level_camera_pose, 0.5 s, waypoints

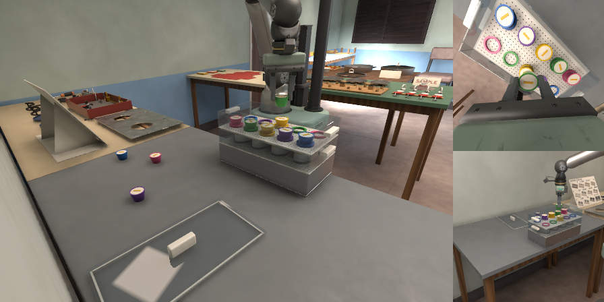R 158 171 719, 0 100 0, -100 0 -1, 40. Base. Camera 405, -2 43 90, 100 4 0
R540543430500600500400500499040 B500500500

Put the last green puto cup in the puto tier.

R553556423500600500400500498038
